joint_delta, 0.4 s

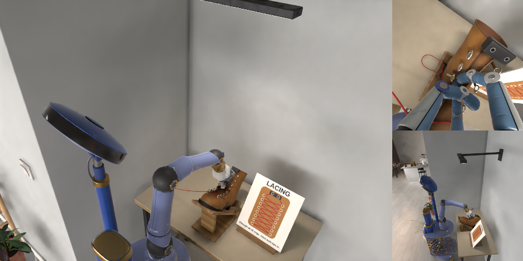R joints 1 2 -1 110 1 42 87, 531 -13 1021, 43 0 -90, 0 -100 0, 13, tips 0 27 99, 8 3 133, -8 3 133. Torso joints 441. Base. Camera -517 -618 2174, 65 50 -57, 62 -79 2

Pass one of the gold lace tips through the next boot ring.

R496501503500496499509487t500500500i495499497m506499497 B500500500
